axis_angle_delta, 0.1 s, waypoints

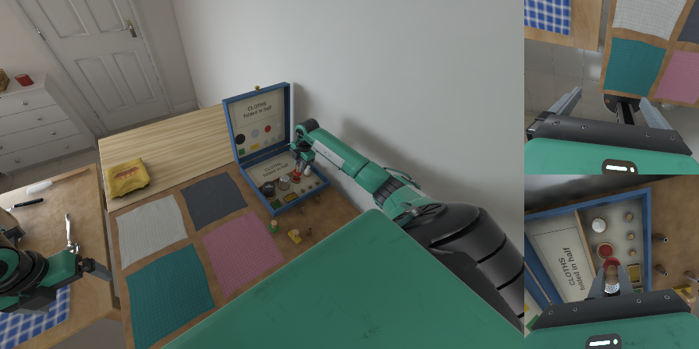R 575 -517 903, 0 1 -100, -100 0 0, 23. L 418 254 1075, 0 0 -100, 1 -100 0, 110. Base. Head -31 49. Camera 122 -42 1577, 56 -34 -75, -52 -85 0

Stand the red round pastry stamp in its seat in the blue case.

right position: 1.4 -1.3 -3.2; rotation: -0.96 -0.28 -0.05 0.8; gripper: 1.8
left position: 0.0 0.1 0.0; rotation: 0.15 -0.64 -0.75 0.8
base: 0.0 0.0 0.0
head: 0.3 -0.1
